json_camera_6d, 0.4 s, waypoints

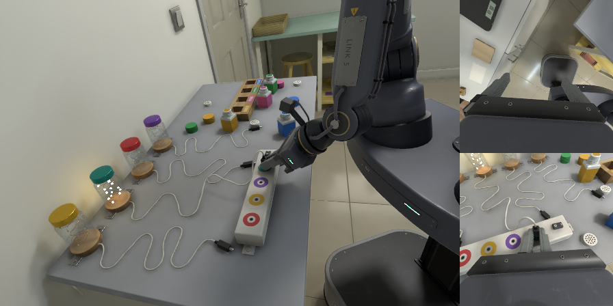R 93 23 652, -54 37 76, 50 -58 64, 12. L 239 112 154, 19 79 58, -24 -53 81, 110. Base. Camera 1296, -19 -80 -58
{"right": {"position": [0.093, 0.023, 0.652], "rotation": [-0.680, -0.722, -0.126, 0.500, -0.583, 0.640], "gripper": 0.012}, "left": {"position": [0.239, 0.112, 0.154], "rotation": [-0.952, 0.293, -0.091, -0.242, -0.532, 0.811], "gripper": 0.110}, "base": [0.000, 0.000, 0.000]}

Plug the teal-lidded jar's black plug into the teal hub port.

{"right": {"position": [0.097, 0.031, 0.657], "rotation": [-0.690, -0.715, -0.113, 0.500, -0.583, 0.640], "gripper": 0.000}, "left": {"position": [0.239, 0.112, 0.154], "rotation": [-0.952, 0.293, -0.092, -0.242, -0.532, 0.812], "gripper": 0.110}, "base": [0.000, 0.000, 0.001]}
